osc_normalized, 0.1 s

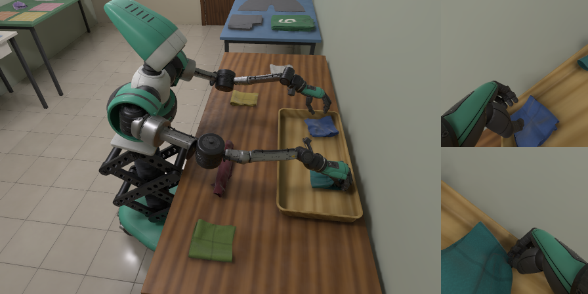R 838 -208 811, 34 0 -94, 94 2 34, 0, tips 14 39 125, 22 51 126, 4 51 126, -13 49 122, -28 51 110. L 778 146 895, 31 -3 -95, -95 8 -31, 36, tips 15 -21 124, 21 -72 125, 4 -72 125, -13 -73 122, -28 -75 109. Base. Camera 513 -1021 1680, -12 74 -66, 99 14 -3

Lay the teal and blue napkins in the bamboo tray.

[0.000, 0.000, 0.000, 0.000, 0.000, 0.000, 0.90, 0.000, -0.008, 0.000, 0.000, 0.011, 0.000, 0.001, 0.006, 0.000, 0.000, 0.000, 0.000, 0.000, 0.000, 0.000, 0.000, 0.000, 0.000, 0.000, 0.000, 0.000, 0.26, 0.000, 0.000, 0.000, 0.000, 0.000, 0.000, 0.000, 0.000, 0.000, 0.000, 0.000, 0.000, 0.000, 0.000, 0.000, 0.000, 0.000, 0.000]
